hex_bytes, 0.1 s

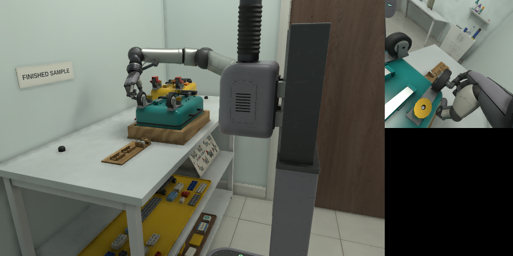R -221 239 1118, 23 97 -9, -36 0 -93, 16, tips 14 19 91, 14 59 92, 6 37 62, -8 34 55. Base. Camera 1153, 0 31 95, 100 1 0

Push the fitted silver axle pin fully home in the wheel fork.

8128037C1800800800CF9800800800800800800800800800800800800800800800
